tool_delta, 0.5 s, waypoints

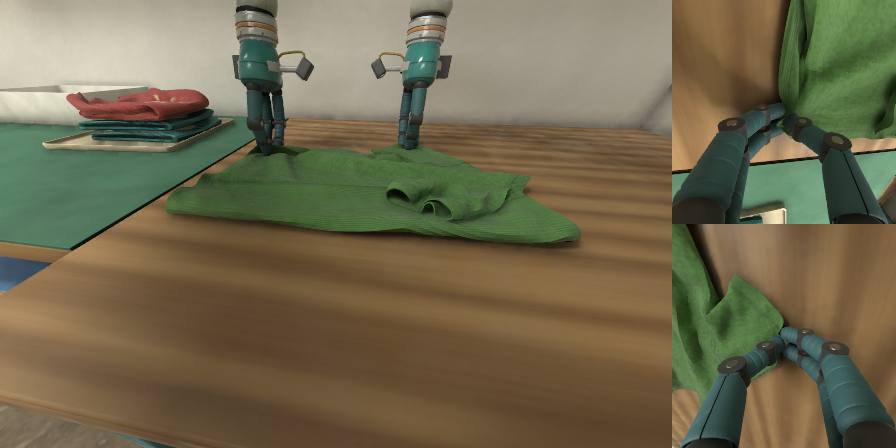R 141 120 445, -2 98 -17, 15 17 97, 0, tips 0 -7 147, 12 5 147, -12 5 147. L -121 120 408, -3 98 -17, -15 -17 -97, 0, tips 0 7 146, 12 -5 147, -12 -5 147. Base. Head 0 36. Camera 137, 0 58 81, 100 0 0

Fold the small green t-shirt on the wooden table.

R500496502500500500500t500531481i500479488m500478487 L500502501500500500500t500472481i500522488m500521488 B500500500 E500500
